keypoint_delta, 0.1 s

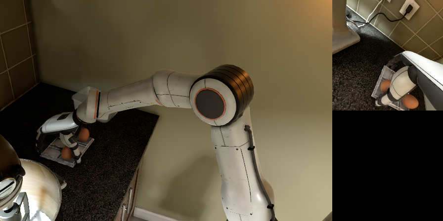R -265 719 634, -2 100 1, -96 -2 27, 120, tips 21 -6 177, 34 136 178, 9 136 178, -14 58 87, -30 57 79. Camera 1651, 10 59 80, 99 -17 0

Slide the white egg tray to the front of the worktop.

R523500486486499504516500496t500509501i499494501m500496500r500501497l500501497
